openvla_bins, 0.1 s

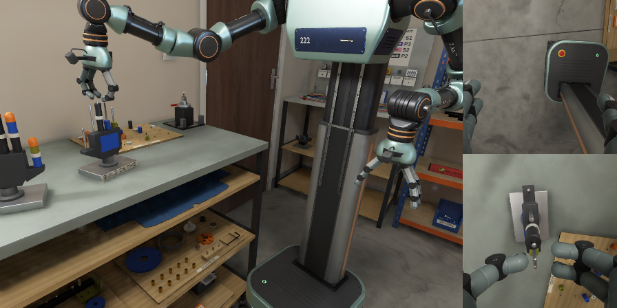R -377 -155 803, -12 91 41, -88 -29 38, 22, tips 0 -20 130, 12 19 130, -12 19 130. L 420 100 762, -4 93 36, -66 -29 69, 126, tips 0 75 145, 12 -74 147, -12 -74 147. Base. Camera 1226, 4 -93 -36

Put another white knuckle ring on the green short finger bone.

127 123 144 128 129 127 44 128 128 128 128 128 128 128 128 128 128 128 128 128 128 128 255 128 128 128 128 128 128 128 128 128 128 128 128
